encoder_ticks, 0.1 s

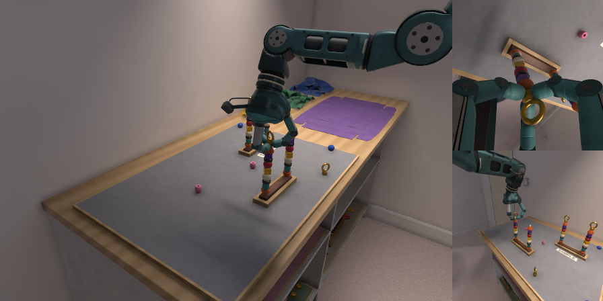R joints -9 43 47 27 -87 96, 592 95 168, 0 -23 -97, 3 -97 23, 11, tips 0 -13 135, 12 7 136, -12 7 136. Torso joints 836. Base. Camera 260 738 510, 52 -73 -44, -81 -59 2
1949,2535,2584,2352,1057,3144,11,0,-13,135,12,7,136,-12,7,136,836,0,0,2048

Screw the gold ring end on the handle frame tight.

1945,2499,2655,2297,1170,3462,0,0,-8,132,3,2,130,-4,2,130,836,0,0,2048
